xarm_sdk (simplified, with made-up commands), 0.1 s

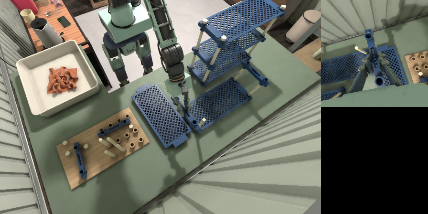R 704 -25 1046, 49 0 -87, 0 -100 0, 22. Base. Camera 887 -286 1738, -34 23 -91, 53 84 1
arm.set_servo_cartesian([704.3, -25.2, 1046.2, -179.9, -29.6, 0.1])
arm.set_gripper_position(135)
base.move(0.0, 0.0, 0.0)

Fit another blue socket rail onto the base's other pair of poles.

arm.set_servo_cartesian([706.4, -4.7, 1033.2, -179.5, -29.9, -0.1])
arm.set_gripper_position(7)
